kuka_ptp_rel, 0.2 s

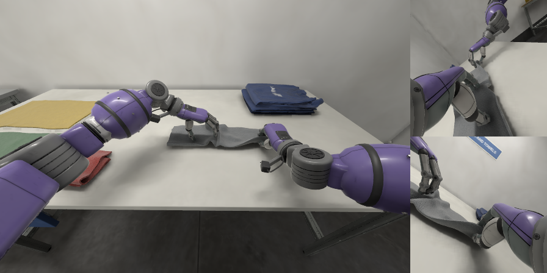R joints 120 64 -108 126 -5 -62 100, 589 -211 829, 58 0 -82, 82 0 58, 3, tips 18 41 122, 20 59 126, 4 58 124, -13 55 122. L joints 106 25 -64 65 110 -68 -62, 614 4 831, 3 -27 -96, 1 96 -27, 69, tips 15 -5 124, 21 -89 126, 4 -89 125, -12 -90 122. Torso joints 278. Base. Head 0 40. Camera 209 0 1169, 76 0 -64, 0 -100 0

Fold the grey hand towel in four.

R: PTP_REL {A1 -0.06, A2 0.91, A3 0.07, A4 0.01, A5 -0.18, A6 0.86, A7 -0.13}
R: GRIP(0.0)
L: GRIP(70.7)
L: SET_thumb({thumb_x 0.9, thumb_y 0.5, thumb_z 0.0})
